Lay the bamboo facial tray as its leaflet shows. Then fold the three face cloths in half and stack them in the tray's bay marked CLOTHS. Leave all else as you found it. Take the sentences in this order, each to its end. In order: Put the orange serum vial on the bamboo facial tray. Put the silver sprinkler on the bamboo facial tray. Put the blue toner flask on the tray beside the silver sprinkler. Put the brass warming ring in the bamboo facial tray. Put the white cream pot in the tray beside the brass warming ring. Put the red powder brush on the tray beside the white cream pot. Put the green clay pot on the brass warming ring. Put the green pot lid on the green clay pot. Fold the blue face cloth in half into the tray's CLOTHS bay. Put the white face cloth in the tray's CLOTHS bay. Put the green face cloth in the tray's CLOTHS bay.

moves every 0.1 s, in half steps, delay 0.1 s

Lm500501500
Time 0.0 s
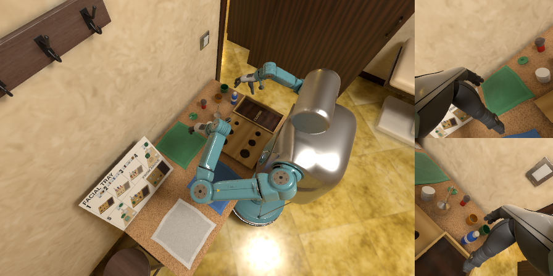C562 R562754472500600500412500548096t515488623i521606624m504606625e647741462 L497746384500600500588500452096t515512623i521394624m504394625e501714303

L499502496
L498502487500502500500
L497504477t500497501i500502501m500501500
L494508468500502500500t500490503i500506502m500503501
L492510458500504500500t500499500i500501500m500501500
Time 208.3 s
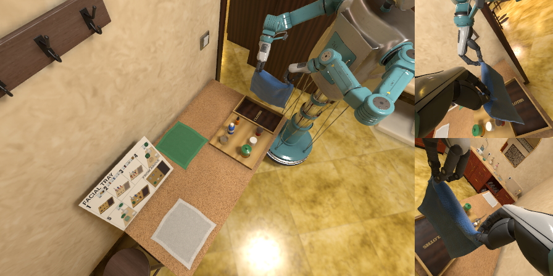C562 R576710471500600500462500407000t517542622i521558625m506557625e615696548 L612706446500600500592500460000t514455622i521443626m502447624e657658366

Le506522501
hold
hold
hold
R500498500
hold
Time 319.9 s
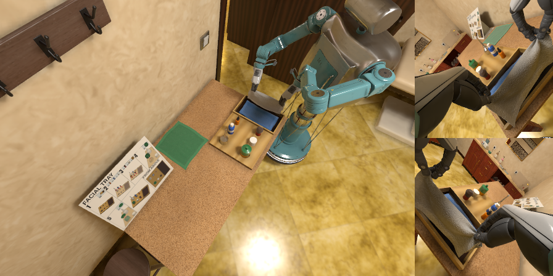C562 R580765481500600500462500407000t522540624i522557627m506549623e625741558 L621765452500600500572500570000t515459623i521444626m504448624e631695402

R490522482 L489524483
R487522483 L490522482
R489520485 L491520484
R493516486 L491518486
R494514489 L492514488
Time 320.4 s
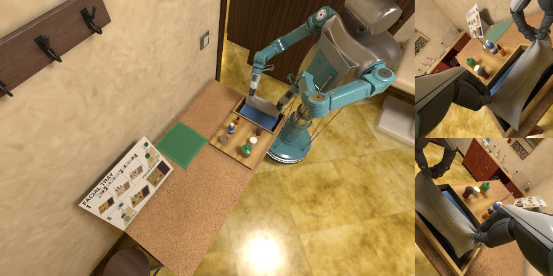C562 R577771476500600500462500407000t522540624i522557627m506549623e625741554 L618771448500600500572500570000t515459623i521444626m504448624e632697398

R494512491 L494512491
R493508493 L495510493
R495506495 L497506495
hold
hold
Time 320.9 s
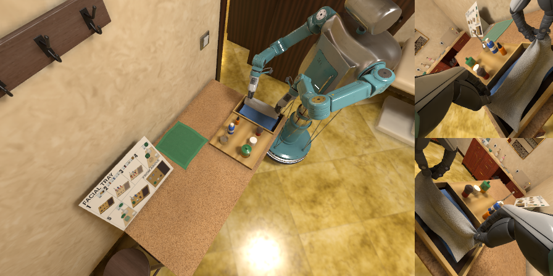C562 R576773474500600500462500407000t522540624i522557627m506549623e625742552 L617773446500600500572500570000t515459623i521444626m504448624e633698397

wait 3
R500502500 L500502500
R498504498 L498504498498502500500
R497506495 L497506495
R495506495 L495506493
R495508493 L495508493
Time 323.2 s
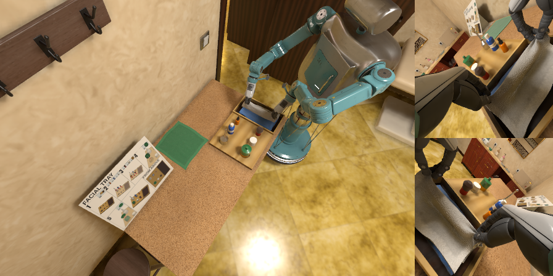C562 R572781468500600500462500407000t522540624i522557627m506549623e624742546 L613781440500600500573500569000t515459623i521444626m504448624e635700393

R495508493 L495508493
R495508495 L495508493
R495508495 L497508493
R495508493 L497508493
R495508493 L495510493
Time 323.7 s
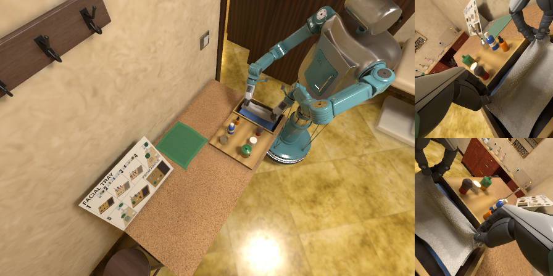C562 R570783466500600500462500407000t522540624i522557627m506549623e623742543 L612783438500600500573500569000t515459623i521444626m504448624e636701392

R495508493 L495510493
R497510495 L495508495
R497508495 L497508495
R495508495 L497508493
R495508493 L495508493
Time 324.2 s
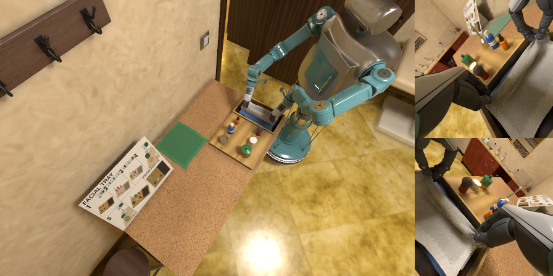C562 R569785465500600500462500407000t522540624i522557627m506549623e623741541 L611785437500600500573500569000t515459623i521444626m504448624e637702391

R495510493 L495508493
R495510493 L495508495
R495508493 L495508495
R495508495 L497510493
R495508495 L497510493
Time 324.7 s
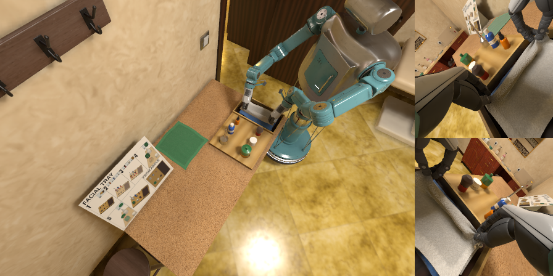C562 R568788463500600500462500407000t522540624i522557627m506549623e623741539 L609787435500600500573500569000t515459623i521444626m504448624e637703391

R497508495 L497510493
R497508493 L495508493
R495508493 L495508495
R495508495 L497508495
R497508495 L497506495
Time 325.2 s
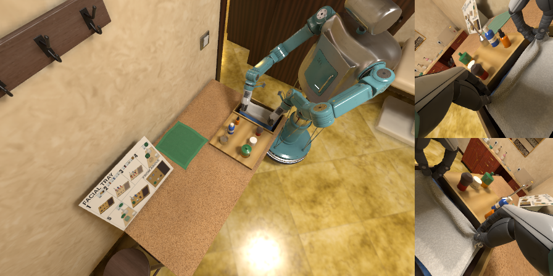C562 R567790461499600500462500407000t522540624i522557627m506549623e622741537 L608790433500600500573500569000t515459623i521444626m504448624e638704390

L499504496
hold
hold
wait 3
R500498502 L500498502
R501494504500500498500 L501494504500498498500
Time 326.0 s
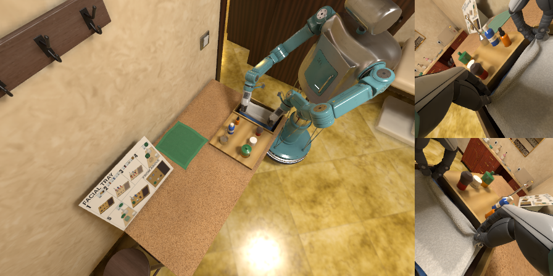C562 R567791461499600500462500407000t522540624i522557627m506549623e622741536 L608791433500600500572500569000t515459623i521444626m504448624e638704390

R503490507 L505488507
R504486509 L506486509
R508484512 L506482511
R509480514 L508480512
R509474516 L509476514
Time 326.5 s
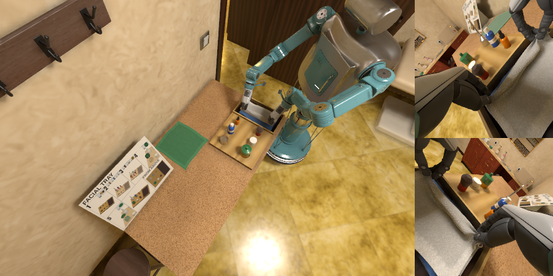C562 R568787463500600500462500407000t522540624i522557627m506549623e623741540 L610787435501600500572500569000t515459623i521444626m504448624e637703391

R510472518 L511474517
R511472517 L512472519
R510472518 L512472519
R512472519 L510472518
R512472521 L510472518
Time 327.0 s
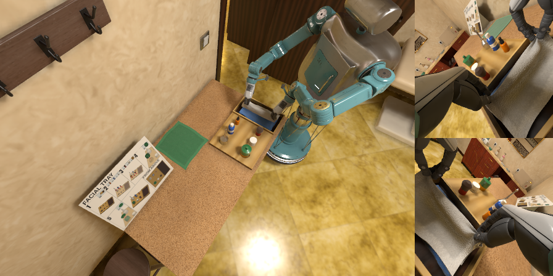C562 R571780468500600500462500407000t522540624i522557627m506549623e623741545 L612780440501600500572500569000t515459623i521444626m504448624e636701392

R512474521 L512474519
R514476523 L514476521
R516476524 L512476521
R515478526 L512476521
R515478526 L512478519
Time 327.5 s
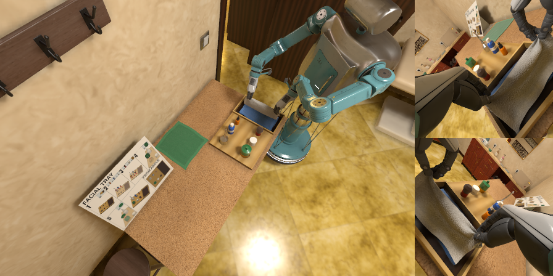C562 R575772474500600500462500407000t522540624i522557627m506549623e624741553 L616772446501600500572500569000t515459623i521444626m504448624e634699395

R517480526 L514480519
R519484526 L516484524
R520488531 L516488524e490494520
R518492530 L514492521e492498521
R516498524 L512498519500500500500
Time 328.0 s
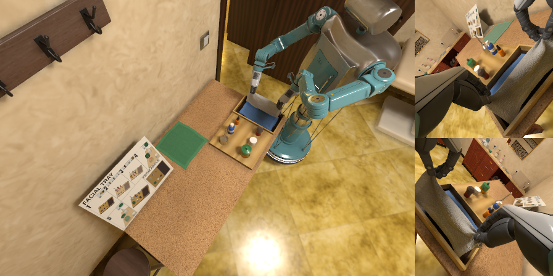C562 R580768482500600500462500407000t522540624i522557627m506549623e627741561 L620768451501600500572500569000t515459623i521444626m504448624e632699401

R508510512 L506512509
R500522500 L500522500
R492522488 L494522491
R488516481 L491516486
R488510481 L491510486
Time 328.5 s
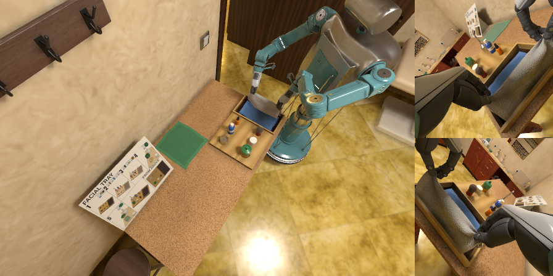C562 R580772482500600500462500407000t522540624i522557627m506549623e628742560 L620772451501600500572500569000t515459623i521444626m504448624e633701401

R489508483 L493508486
R490506488 L494506491
R493504493 L495504493
R496502497
hold
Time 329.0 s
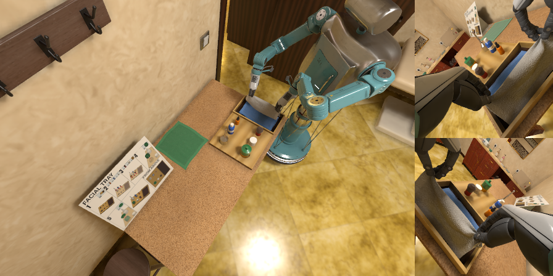C562 R578774479500600500462500407000t522540624i522557627m506549623e627742557 L618774449501600500572500569000t515459623i521444626m504448624e633701399

hold
L500500500
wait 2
R500500498
R498502498 L498502498
R497504495 L497504495500500502500
R496504491 L495504493
R494504491 L496506491
R494506491 L496506491
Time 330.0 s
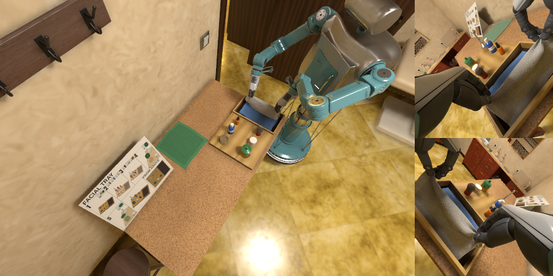C562 R577775477500600500462500407000t522540624i522557627m506549623e626742555 L617775448500600500572500569000t515459623i521444626m504448624e634702398

R496506491500500502500 L497506493
R496504491 L497504493
R495504493 L496504491
R493504493 L494506491
R494506491 L495506493
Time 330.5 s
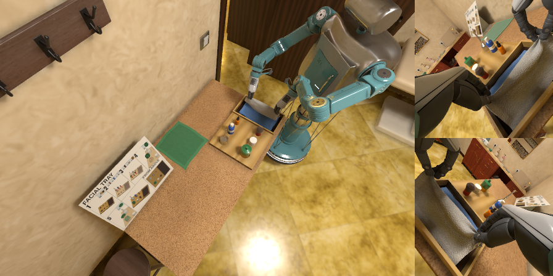C562 R576776475500600500462500407000t522540624i522557627m506549623e626742553 L616776446500600500572500569000t515459623i521444626m504448624e634702396

R494506491 L497506493
R496506491 L496506491
R496506491 L496506491
R496506491 L495506493e499494496
R495506493 L495506493
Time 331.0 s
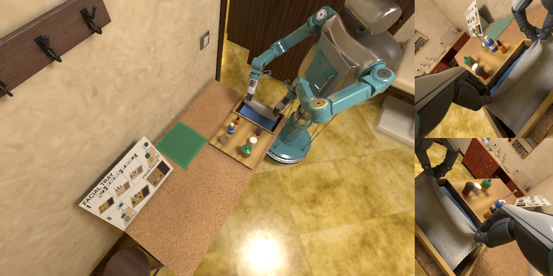C562 R574778473500600500462500407000t522540624i522557627m506549623e625742551 L615778443500600500572500569000t515459623i521444626m504448624e635701395

R493506493 L495504493
R494506491 L496506491
R496506491 L496508491
R495506493 L495508493
R495506493 L495506495
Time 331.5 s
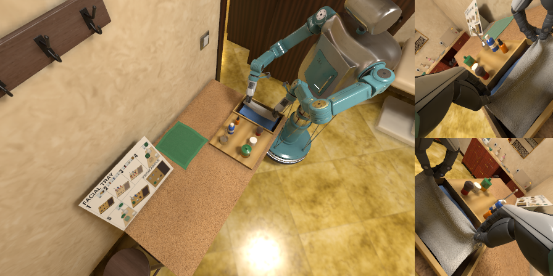C562 R573779470500600500462500407000t522540624i522557627m506549623e624742548 L614779441500600500572500569000t515459623i521444626m504448624e635701393

R495508493 L495506493
R495508493 L496506491
R495508493 L495508493
R495508493 L497508493
R495506493 L497508493
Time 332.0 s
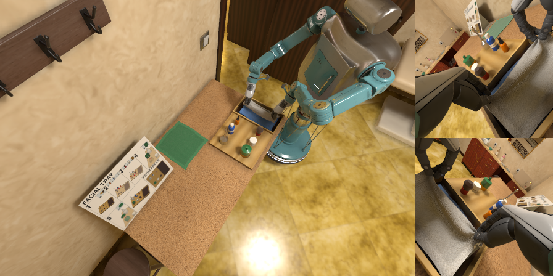C562 R572782468500600500462500407000t522540624i522557627m506549623e624742546 L612781440500600500572500569000t515459623i521444626m504448624e636702392

R495506493 L495506493
R493508493 L495506493
R493508493 L495508493
R495506493 L495508493
R495506493 L495508493
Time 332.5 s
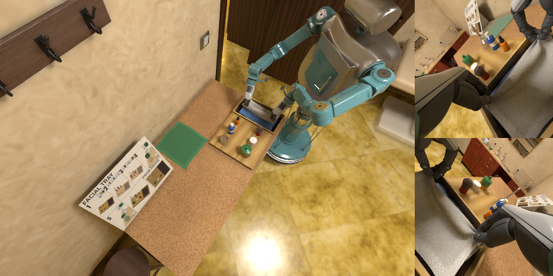C562 R570783466500600500462500407000t522540624i522557627m506549623e623742544 L611783438500600500572500569000t515459623i521444626m504448624e637702391

R496508491 L497508493
R496508491 L497508493
R495508493 L495508493
R495508495 L495506493
R495508493 L495506493
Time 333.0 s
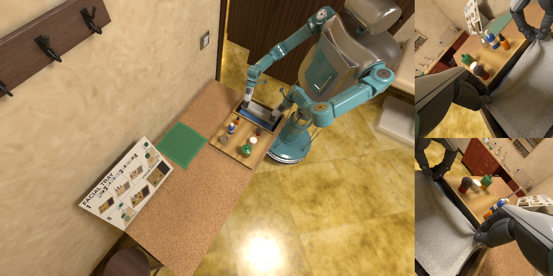C562 R569786464500600500462500407000t522540624i522557627m506549623e623741541 L610785436500600500572500569000t515459623i521444626m504448624e638703390

R495506493 L495508493
R495506493 L495508493
R495508493 L495508493
R495508493 L495508493
R495508493 L495508493
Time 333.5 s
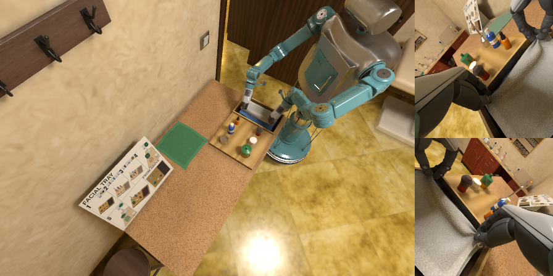C562 R568788463500600500462500407000t522540624i522557627m506549623e622741539 L609788434500600500572500569000t515459623i521444626m504448624e638704389

R495508493 L495508493e500496498
R495508493 L495508493e500496498
R495508493 L495508493e500498498
R495508493 L495508493
R495506495 L495506493
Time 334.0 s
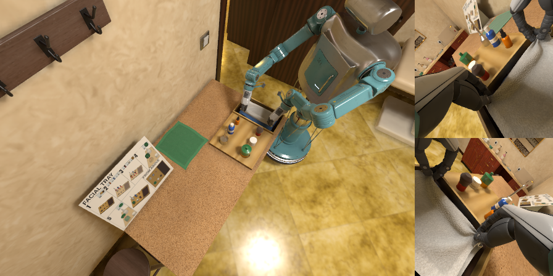C562 R567790461500600500462500407000t522540624i522557627m506549623e622740537 L608790432500600500572500569000t515459623i521444626m504448624e638704389

R495504495 L497504495
L498502498
hold
R500500500
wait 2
Rt499536480i497471485m499493496 Lt505466481i498526487
Rt497522489i498483491m498501498 Lt503480490i499515493m500502498
Rt494499498i499500497m498512501 Lt500502499i499498498m500491500
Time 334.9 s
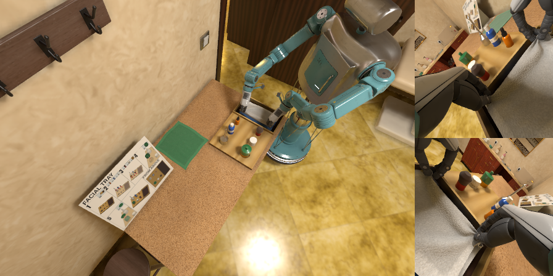C562 R566791460500600500462500407000t522540624i522557627m506549623e621740535 L607790431500600500572500569000t515459623i521444626m504448624e639704389

Rt493486501i500510499m498516502 Lt500515501i500488499m500485501
Rt493483501i500510499m499518503 Lt499518501i499487500m500485501
Rt495483501i500510500m500515502 Lt500517502i500488501
Rt499493500i500504500m500506501 Lt500507501i500496501m500496501
Rt500499500m500501500 Lt500501500m500500501
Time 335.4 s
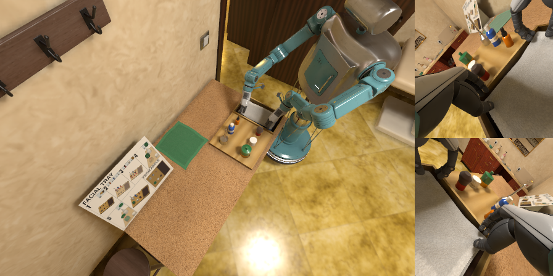C562 R566791460500600500462500407030t514524624i521569625m504570625e621740535 L607790431500600500572500569030t515475624i521431625m504431625e639704389

Ri500499500m500498500 Lm500501500
Li500501500
Rm500499500
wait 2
R500496500 L500498500
R500492498500500498500 L500492500502502498500
R498486498 L498486498
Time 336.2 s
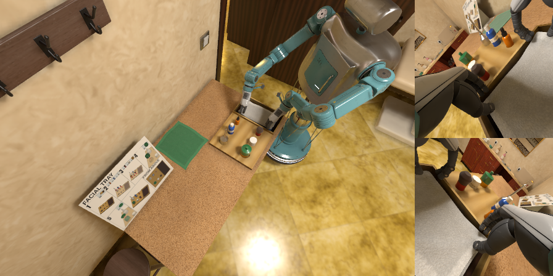C562 R566790460500600500462500407028t515525624i521568625m504569625e621740535 L607790431500600500572500569028t515475624i521431626m504432625e639703388

R498482498i500501500 L500482498500500500500m500499500
R502476502 L502478502
R505474507t500498500i500502500m500502500 L505472507t500502500i500498500m500498500
R506470509i500501500 L506468509
R508466512i500501500m500502500 L508466512m500498500
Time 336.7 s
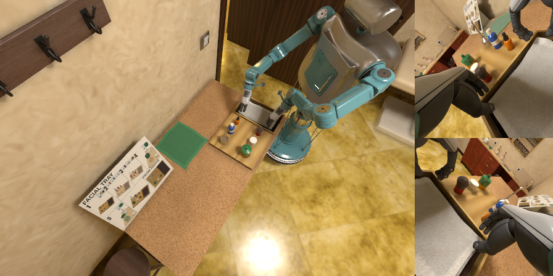C562 R566784460500600500462500407030t515524624i521570625m504569625e620739537 L608784432500600500572500569030t515476624i521431626m504430625e639700387

R508468512i500501500 L507468514m500499500e493482505
R508472512t501499500m500501500 L508472512t500501500i500499500m500499500e493482505
R506478509i500501500 L506478509e495486503
R505482507t500499500i500501500m500501500 L507482507t500501500i500499500m500499500
R505486505t500499500 L505486507
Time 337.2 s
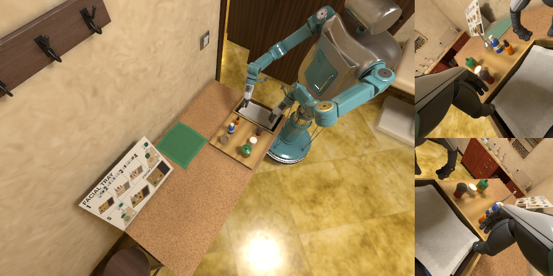C562 R568777463500600500462500407033t515523624i521571625m504571625e620739541 L610777435500600500572500569033t515477624i521429626m504429625e637696388

R503490505 L503490505
R502494502
L500498500
hold
hold
hold
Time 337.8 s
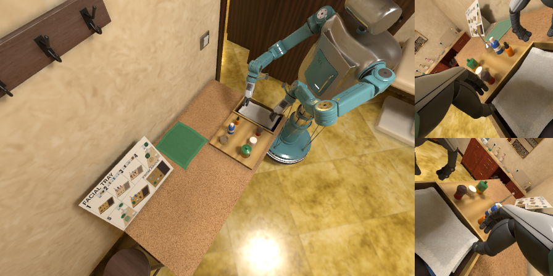C562 R569775464500600500462500407034t515522624i521572625m504572626e620739541 L610775436500600500572500569034t515478624i521429626m504428625e637696388

R500492502500502500500 L498492500500502500500t500501500i500499500
R501484504500506502500t500499500i500501500m500501500 L496484499500504500500t500502500m500499500
R502474509500508502500 L496474499500506500500
R506466511500510500500t500498500i500502500m500502500 L494466499500510500500i500498500m500498500
R505456513500512500500 L493456496500512500500
R507450516500514500500t500498500i500502500 L491450496500514500500t500502501e505458485
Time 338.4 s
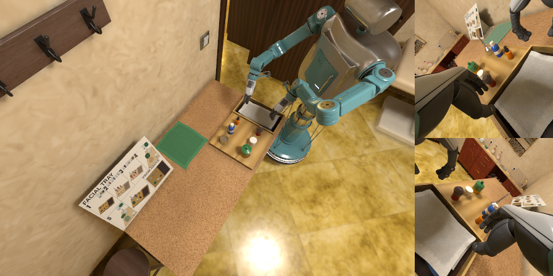C562 R570768466500600500456500410037t515521624i521573625m504573626e620738544 L609768435500600500576500564037t515479624i521427626m504427625e638690385

R509448518500518500500i500501500m500501500 L487448495500520500500e510454482
R512448521500524498500 L481448494500524500500t500501500e515454477
R514454523500528498500 L477454491500528500500e520458473
R514462523502530500500 L475460491500528500500e522464472
R514464523502530500500 L475462491500530500500e524466474
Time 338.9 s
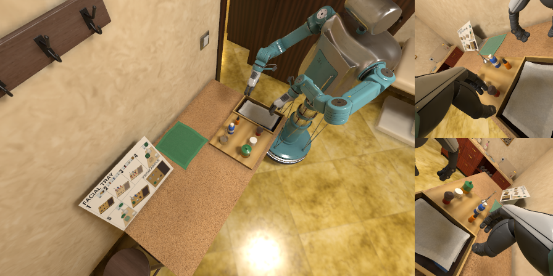C562 R573755471500600500438500421040t515520624i521574625m504574626e620739546 L604755434500600500588500547039t515481624i521426626m504426625e642679378

R516464522500530500500 L475464493500530500500
R518464520500530500500 L473464494500530500500
R517464518500528500500 L472464496500528500500
R515468515500526498500 L475468495500526500500
R514472513502522498500 L478472498500524500500
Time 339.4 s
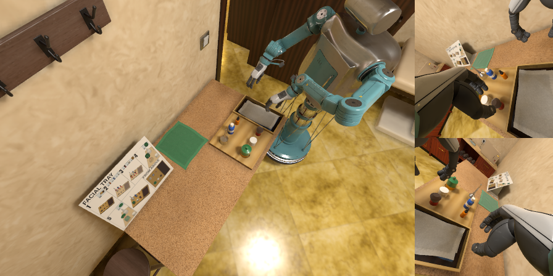C562 R576746476499600500421499439040t515520624i521574625m504574626e620739546 L598746432500600500597500524040t515481624i521426626m504426625e647673374

R513476509502518500500 L480476498500520500500
R511480506500516500500 L484480499502514500500
R509486506500512500500 L488486500502510500500
R505490505500508500500 L492492500500508500500
L496496501
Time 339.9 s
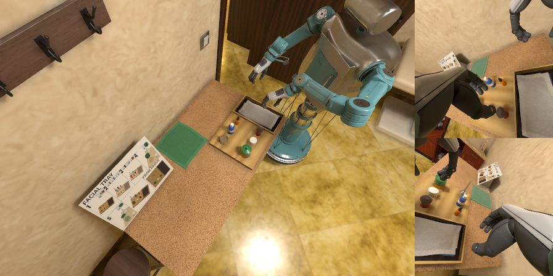C562 R580740479500600500411500453040t515520624i521574625m504574626e619739543 L593740432500600500600500507040t515481624i521426626m504426625e650669371

hold
hold
L500500500
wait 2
B499502497
B498507489
B496515478
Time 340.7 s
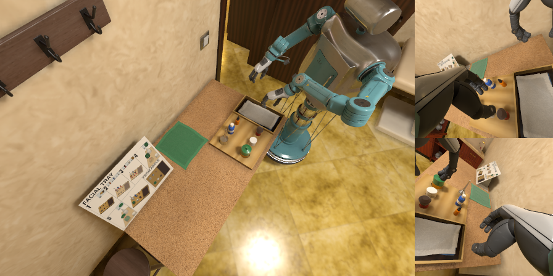C562 R580740480500600500411500455040t515520624i521574625m504574626e621738543 L592740432500600500600500505040t515481624i521426626m504426625e650669371

B493523467
B491530456
B490536446
B489542439
B489546433
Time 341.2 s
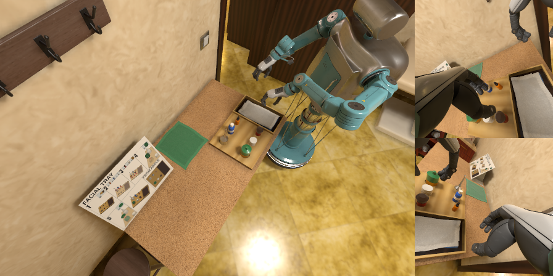C562 R588740484500600500405500470040t515520624i521574625m504574626e641738539 L593740436500600500599500489040t515481624i521426626m504426625e638669365

B488549428
B488551425
B487552424
B488551424
B488549427
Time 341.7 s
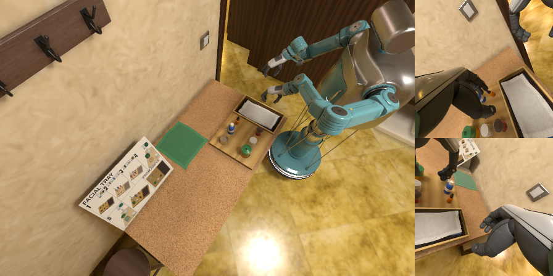C562 R604740489500600500400500498040t515520624i521574625m504574626e670738527 L595740441500600500592500461040t515481624i521426626m504426625e618669361

B488546431
B489542437
B491537445
B492531454
B493524464
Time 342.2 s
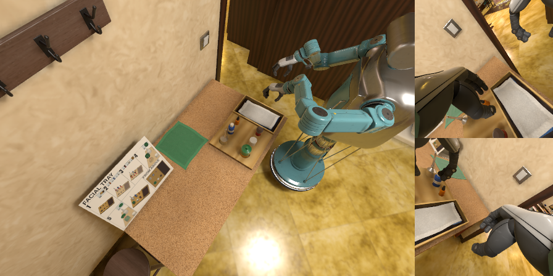C562 R618739489500600500403500523040t515520624i521574625m504574626e690738511 L597740445500600500580500440040t515481624i521426626m504426625e601669361

B495517475
B497509486
B500504496
B502505500
B505511500
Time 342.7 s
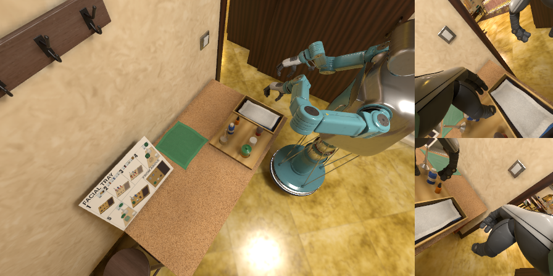C562 R622740489500600500404500529040t515520624i521574625m504574626e693738507 L598740446500600500576500435040t515481624i521426626m504426625e597669361

B508519500
B511527499
B513533498
B516539498
B518544499
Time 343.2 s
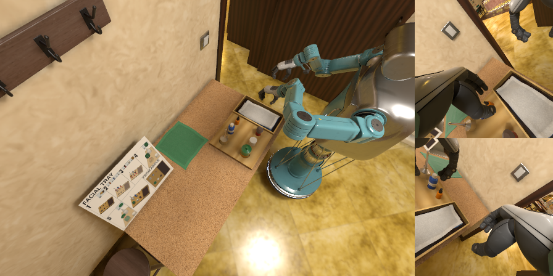C562 R610740480500600500404500529040t515520624i521574625m504574626e681738497 L587740437500600500576500435040t515481624i521426626m504426625e584669352

B520548498
B522552498
B524556498
B525560498
B526562497
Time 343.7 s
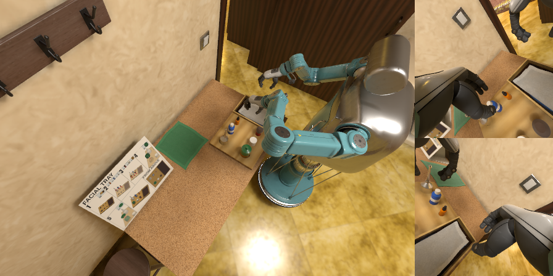C562 R586740461500600500405500530040t515520624i521574625m504574626e656738477 L562740419500600500575500434040t515481624i521426626m504426625e558669332

B526563497
B527564498
B527565498
B527565497
B526563497
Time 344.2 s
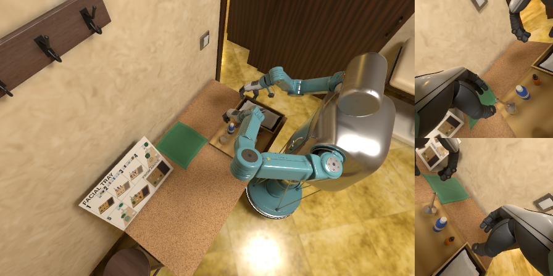C562 R556740439500600500405500531040t515520624i521574625m504574626e626738453 L532740396500600500574500433040t515481624i521426626m504426625e526669310

B525561498
B524558498
B523555498
B522551498
B520547498
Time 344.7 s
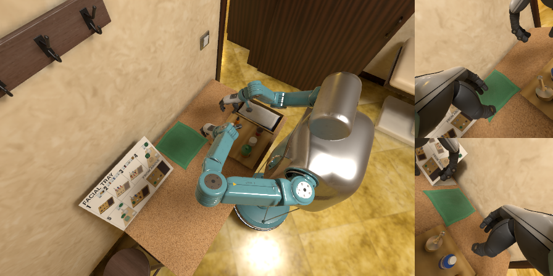C562 R529740418500600500405500532040t515520624i521574625m504574626e599738433 L504740376500600500574500433040t515481624i521426626m504426625e499669290

B517542498
B515536499
B513530499
B510524499
B507518499
